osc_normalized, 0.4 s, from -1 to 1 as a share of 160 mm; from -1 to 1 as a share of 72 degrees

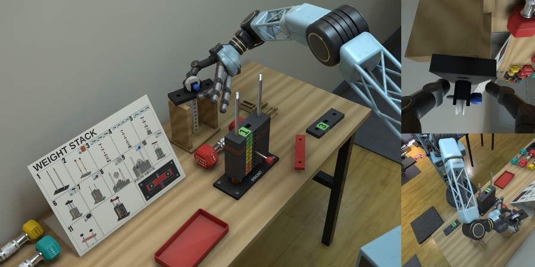R 942 213 220, 0 85 -53, -100 -2 -4, 59, tips 0 -43 176, 30 124 157, 0 39 178, -30 123 158. Camera -248 825 1186, 67 -35 -66, -49 -87 -4

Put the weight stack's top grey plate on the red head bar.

[0.006, -0.013, 0.000, 0.000, 0.000, 0.000, 0.25, 0.000, -0.003, -0.004, 0.000, 0.000, 0.000, 0.000, 0.007, 0.002, 0.000, 0.000, 0.000]
